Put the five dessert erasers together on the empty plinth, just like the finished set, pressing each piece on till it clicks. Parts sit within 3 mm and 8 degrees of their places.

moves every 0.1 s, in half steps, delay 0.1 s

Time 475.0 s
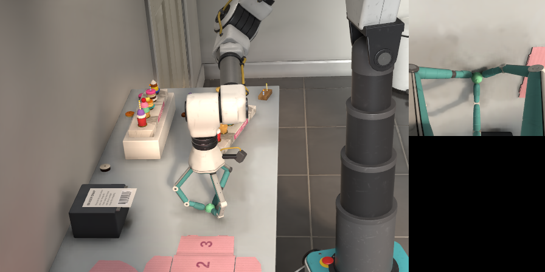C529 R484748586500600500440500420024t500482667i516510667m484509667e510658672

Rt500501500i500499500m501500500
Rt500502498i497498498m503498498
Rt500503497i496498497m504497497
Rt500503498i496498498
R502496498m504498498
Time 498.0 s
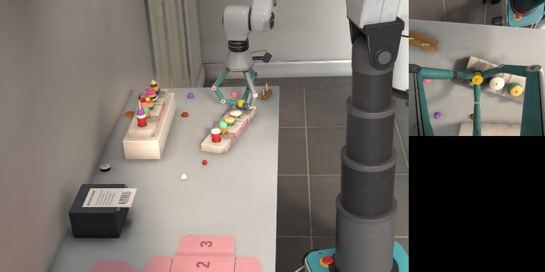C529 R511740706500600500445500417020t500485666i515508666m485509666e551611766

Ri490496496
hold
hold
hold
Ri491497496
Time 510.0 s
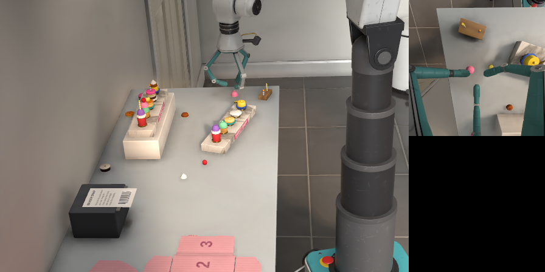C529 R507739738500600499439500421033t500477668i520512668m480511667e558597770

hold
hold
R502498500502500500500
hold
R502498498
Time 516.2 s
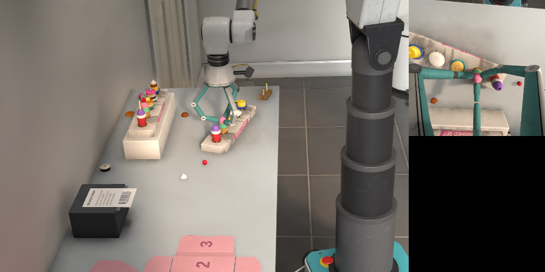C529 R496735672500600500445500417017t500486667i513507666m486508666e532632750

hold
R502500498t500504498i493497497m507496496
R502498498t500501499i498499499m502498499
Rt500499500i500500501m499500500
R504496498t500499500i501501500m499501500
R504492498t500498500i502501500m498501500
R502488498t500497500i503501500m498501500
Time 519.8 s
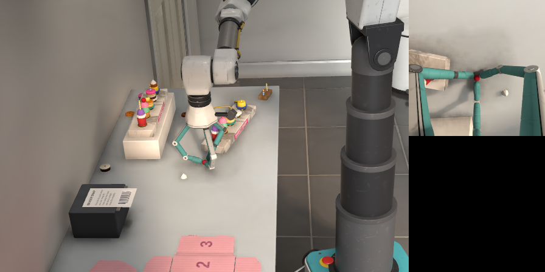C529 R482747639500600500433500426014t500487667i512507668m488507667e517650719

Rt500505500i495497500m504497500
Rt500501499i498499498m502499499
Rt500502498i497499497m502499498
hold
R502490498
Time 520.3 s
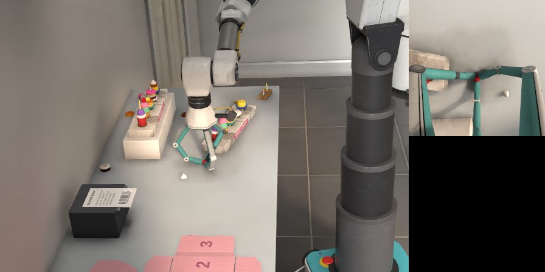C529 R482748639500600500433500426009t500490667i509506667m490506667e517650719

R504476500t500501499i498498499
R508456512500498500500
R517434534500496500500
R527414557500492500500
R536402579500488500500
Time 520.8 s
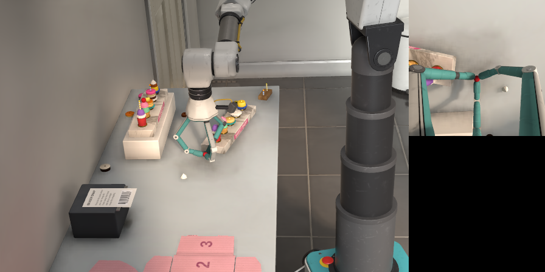C529 R483741642500600500434500425009t500489667i510505667m490506667e517648722

R542400593500486500500
R546400599500486500500
R546406601500486498500
R546416599502488498500e550410597
R540438585502490498500
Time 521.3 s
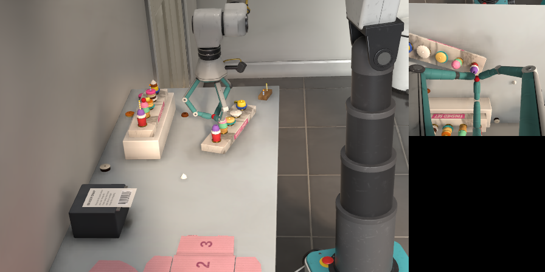C529 R491722661499600499441499419009t500489667i510505667m490506667e524634742

R531464565502492500500
R523486542
hold
R506498508500498498500
hold
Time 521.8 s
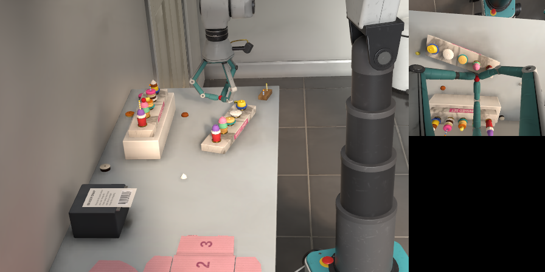C529 R496717672500600500445500417009t500489667i510505667m490506667e531624753

hold
hold
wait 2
Rt500502499i497500499m502498499
hold
hold
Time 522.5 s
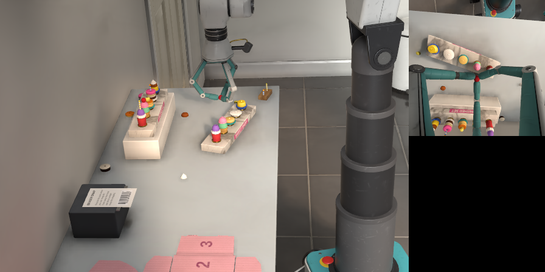C529 R496717672500600500445500416009t500489667i509505667m489506667e531623753

R504516498
R504534498
R504556498
R502566498500500502500
R504558498i499498499m503499498
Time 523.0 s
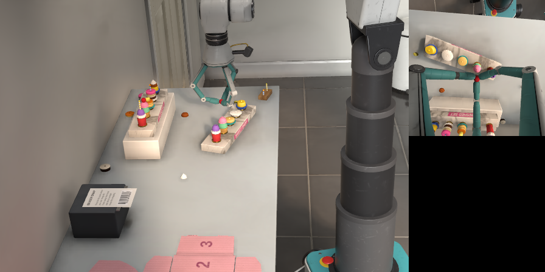C529 R496722672501600500445500416009t500489667i509506667m489506667e532627752

R502544500
R502528500
R502516498
R502508498
hold
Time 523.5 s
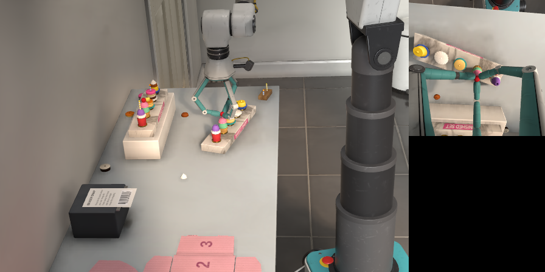C529 R496730672500600500445500416009t500489667i510505667m490506667e532629751

hold
hold
R502504498
R502508498t500503499i497498499m503498499
R502508498
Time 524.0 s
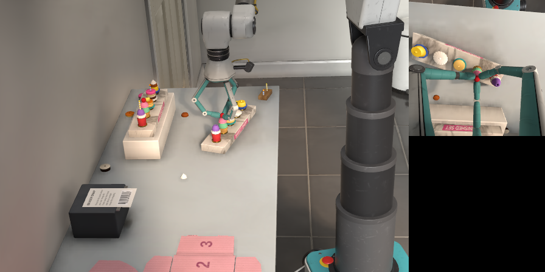C529 R496731672500600500445500416009t500490667i510505667m490506666e532630751

Ri496498499m504498499
Rt500503498i496498498m504498498
Ri495498498m505498498
Rt500504498m505497498
hold
Rt500502499i498499499m503499499
R504496498t500499500i500499500m501500500
Ri501500500m499500500
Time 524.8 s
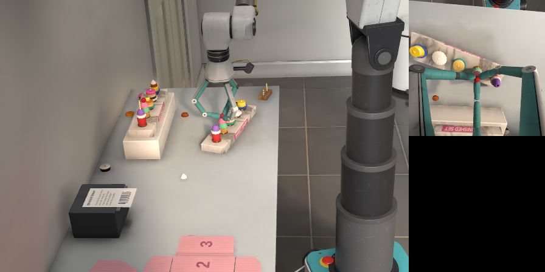C529 R496732672500600500445500416009t500490666i509506667m490506666e532630750

Rt500498500i501501500m498501500
R502494500t500498500i502501500m498501500
R502490500t500497500i502502500m498502500
R504482502i502501500m498501500
R506474506t500498500i502501500
R516468524500502500500t500500501i499500500m500500501
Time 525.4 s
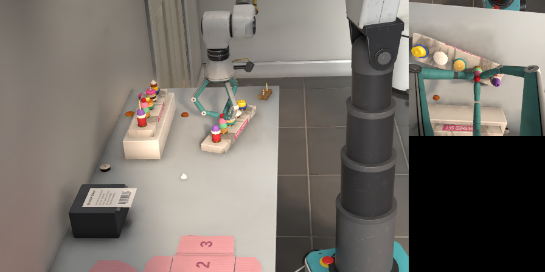C529 R496730672500600500445500416016t500486666i512507667m487508666e532629751

R529466549t500503499i496498498m503498499
R546470577t500499501i500500501m499500501
R558478599500502500500t500502499i498499499m502498499
R566488613500504500500t500500501i501500501m501500501
R568494619t500502500i498499500m502499500
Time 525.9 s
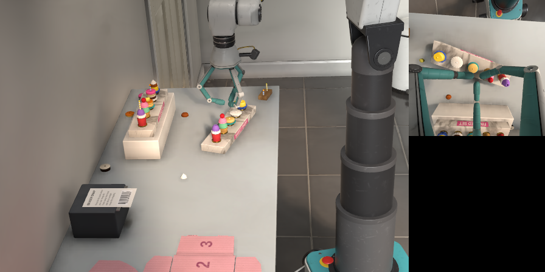C529 R502725683500600500444500417015t500486667i511507667m487507667e540620759

R570502621500504500500t500499501i501500501m500500501
R570506621
R570510621500504500500
R570514621
R570518621502504500500
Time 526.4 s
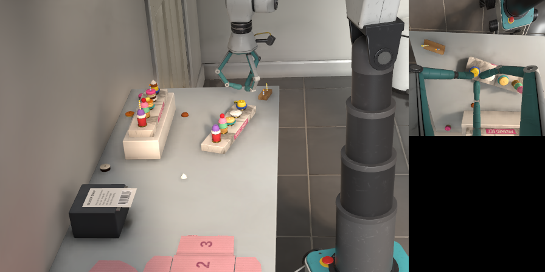C529 R516726709500600499442499419014t500486667i511506667m488507667e559597770

R570522621
R566526615502504500500
R560530605
R550532587500502500500
R537530563
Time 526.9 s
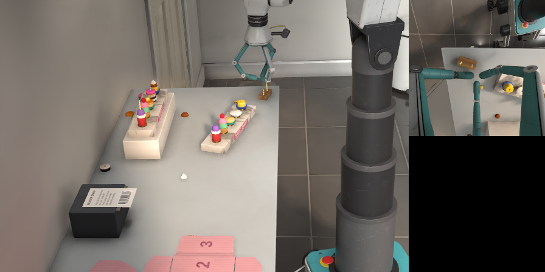C529 R528731730500600500440500420014t500486667i511506667m488506667e565585772

R523524538
R512514518
R506506504500502500500
hold
hold
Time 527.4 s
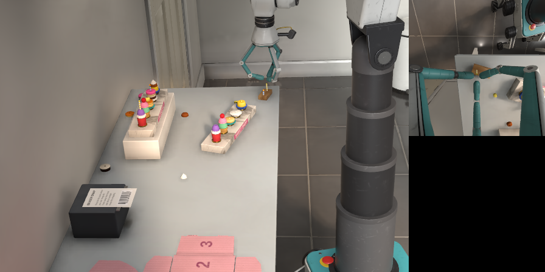C529 R533735739500600500440500420014t500486667i511506667m488506667e566584772

hold
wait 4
R500518498
R500534500
R502542500
R502536500t500503500i498499500m502499500
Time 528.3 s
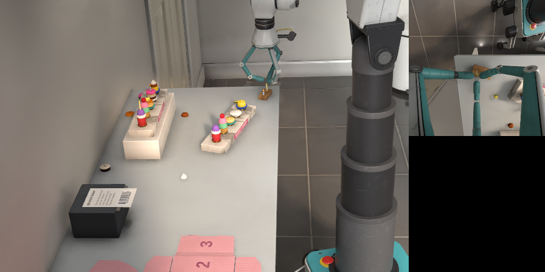C529 R533738739500600500439500420014t500486667i511506667m488506667e565586772

R502526498t500505500i496498500m504498500
R502518498t500505500m504498500
Rt500505500i496498500m504498500
Rt500505500i496498500m504498500
Rt500505500i496498500m504498500
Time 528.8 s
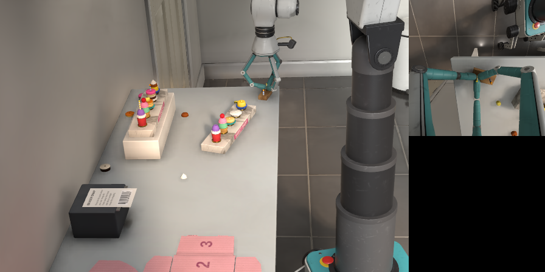C529 R533744739500600500439500420002t500493667i507504667m493504667e564591771

Rt500501499i499499499m501499499
hold
hold
R502494498
R502486498
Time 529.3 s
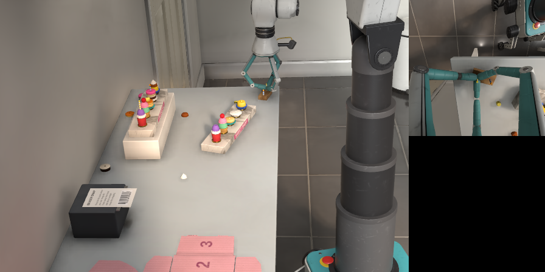C529 R533744739500600500439500420001t500494667i506503667m493504667e564591771

R502476498
R500470496
R498464492
R494460484500498500500
R483454460
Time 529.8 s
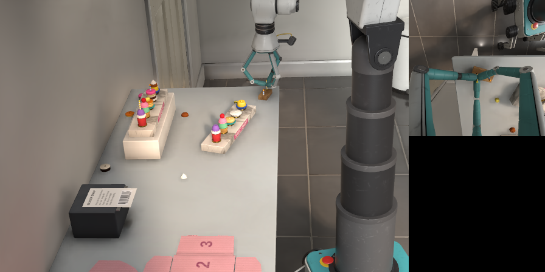C529 R533740738500600500439500421001t500494667i506503667m493504667e565588772

R469448437
R454446409500498500500
R444446393500496500500
R440452381
R438456377500496498500
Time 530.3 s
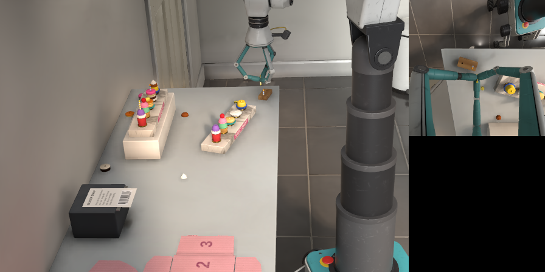C529 R526730726499600500440500420001t500494667i506503667m493504667e564587771

R436460375
R435464373e442584479
R434466373500496500500e431588469
R434470373e421586462
R434472373
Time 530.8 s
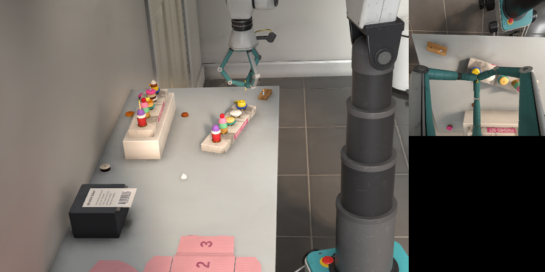C529 R513723702500600500442500419001t500494667i506503667m493504667e554603768

R435476371
R433478371500496502500
R435482371
R438488379
R444494389500498500500
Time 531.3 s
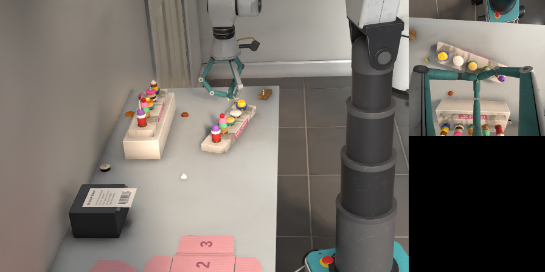C529 R499719677500600500444500417001t500494667i506503667m493504667e536621757

R456504413500498500500
R471510439
R485510466
hold
hold
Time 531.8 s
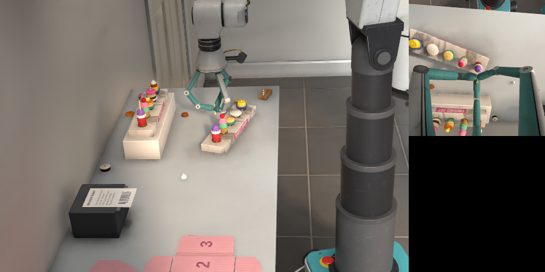C529 R491719661500600500445500417001t500494667i506503667m493504667e524631744

hold
R502498498
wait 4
R504516498
R504530500
R504538500
R502532500
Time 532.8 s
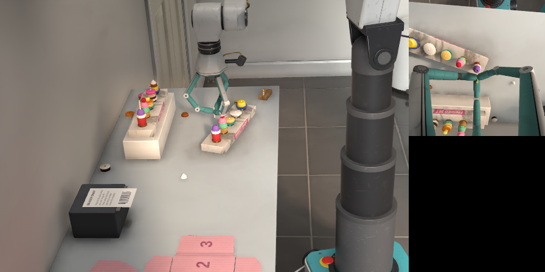C529 R491723660500600500445500417001t500494667i506503667m493504667e525633743

R502522498
hold
R502508498
R502506498
R502506498
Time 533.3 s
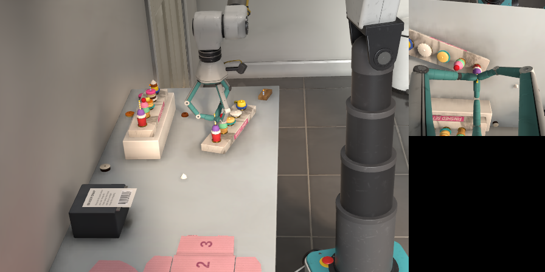C529 R490727661500600500445500417001t500494667i506503667m493504667e525635743

R502506498
hold
hold
hold
hold
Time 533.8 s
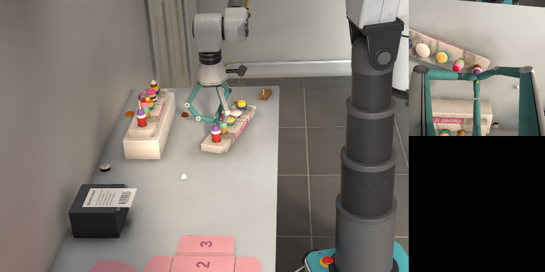C529 R490728661500600500445500417001t500494667i506503667m493504667e525635742

R502504498i498500499m503499498e498494502
R502510498
hold
hold
hold
Rm502499500
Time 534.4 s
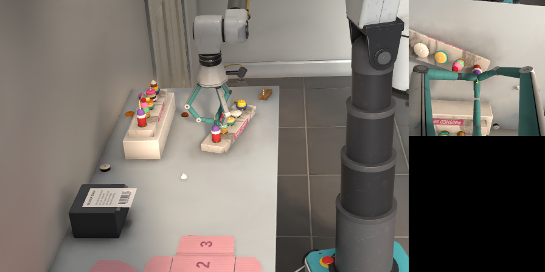C529 R490729660500600500445500417001t500494667i506504666m494504666e525635742

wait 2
R504498500i499500500m501500500
R504496500t500501500i499500500m500500499
Rt500499500i501500500m499500500
R502496498t500498500i502501500m499501500
R502492498t500497500i503501500m498501500
R502488498t500497500i503502500m497502500
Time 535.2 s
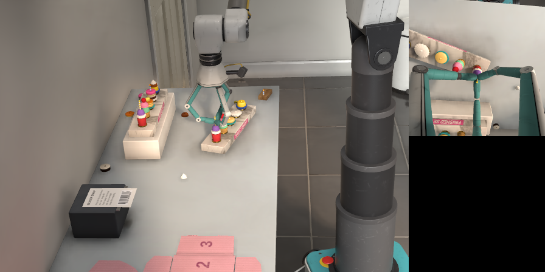C529 R491729661500600500445500417003t500493667i507504667m493504667e525635742

R502480498t500495500i503502500m497502500
R498470498
R488456496i502501501m498501501
R474448493
R456456489
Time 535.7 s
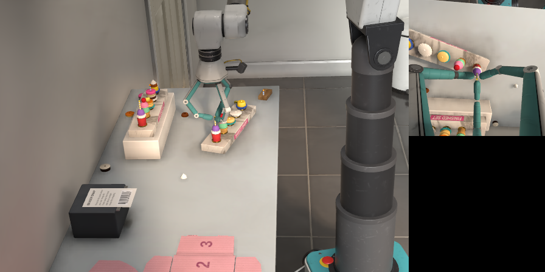C529 R490724660500600500445500417013t500487667i511507667m489507667e524632743

R444474485
R444490487
R454498489
R472500493
hold
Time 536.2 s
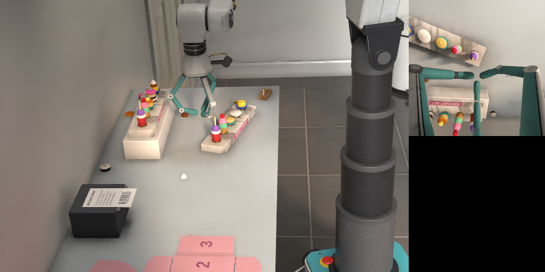C529 R480720659500600500445500417014t500487667i511507668m488507668e519632740

hold
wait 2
Rt500500501
Rt500511509i497499509m503498509
Rt500534519i491498529m507495529
Rt500557517i487498538m510493539
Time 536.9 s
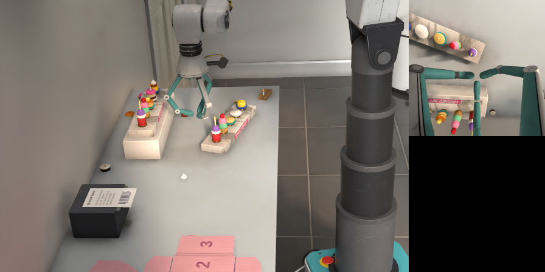C529 R478720658500600500445500417012t500489671i511507670m489507670e519632739

Rt500569500i493502531m504496531
Rt500557485i489498512m509494512
Rt500531485
Rt500510492i494497500m506497500
Rt500503497i496497500m503500500
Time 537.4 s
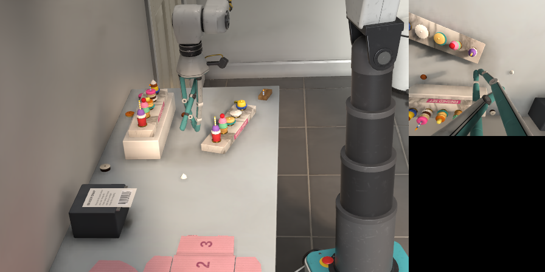C529 R478720658500600500445500417046t500576676i500509713m497499712e519632739

R500498498i498498500m502501500
R490496494502496502500i497497499
R474496487502494502500
R445492473502488506500
R419490462502484508500
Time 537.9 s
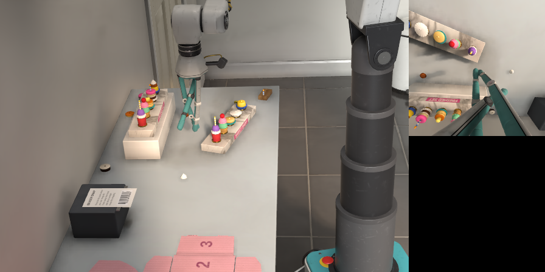C529 R477720658499600500446500416047t500579673i498508713m499497712e518632738

R393488454504480510500e445496441
R377490454504476512500
R365492459504474514500
R361496465504474514500
R361502471504474514500
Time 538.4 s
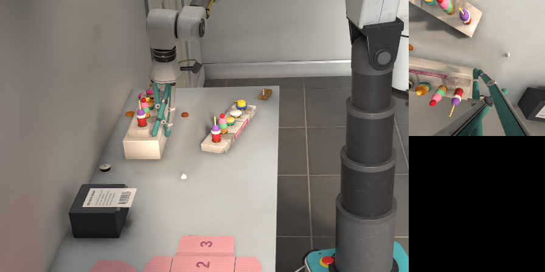C529 R456719650494600502458499409047t500579673i498508713m499497712e507632726

R359508475504474514500
R360516479504474514500
R362524483504474514500e460494421
R374534488504474514500e464496421
R388540492504476514500
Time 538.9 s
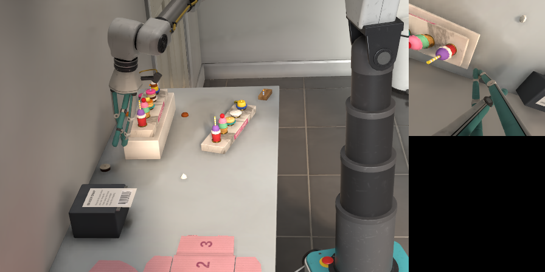C529 R427721645485599503475499403047t500579673i498508713m499497712e498632710

R418542496504482512500
R446538499502488510500
R472524501
R490512500500496504500
R498502498
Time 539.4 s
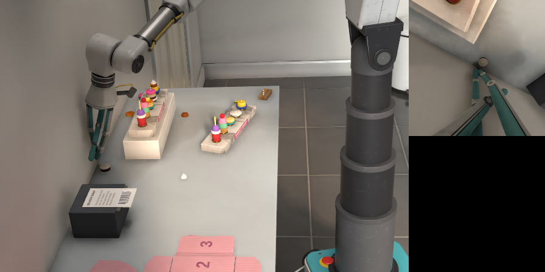C529 R410729645479598503487500401047t500579673i498508713m499497712e494632699

hold
hold
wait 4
R504514498
R506528496
R506536496
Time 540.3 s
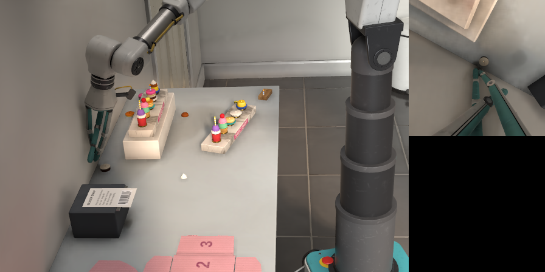C529 R409730645478597502488500401047t500579673i498508713m499497712e494633698

R508530496
R510518496
R514508494
R520502492
R526498491
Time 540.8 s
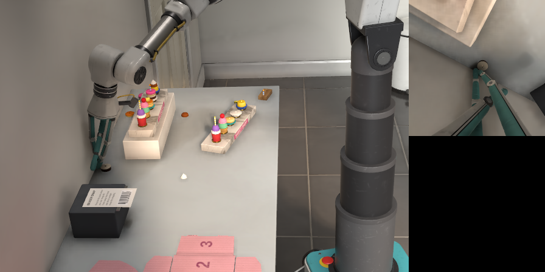C529 R411736644478598502488500401047t500579673i498508713m499497712e495636696

R530498491
R532498491
R532498491
R528498491
R518496494
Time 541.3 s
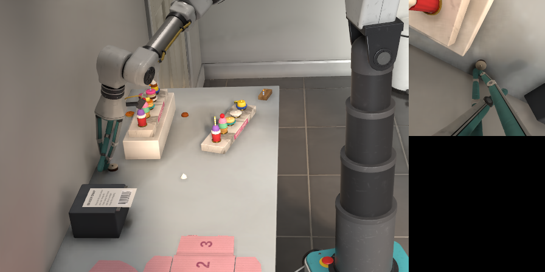C529 R416736643478597502488500401047t500579673i498508713m499497712e497637699

R504496498
hold
hold
hold
hold
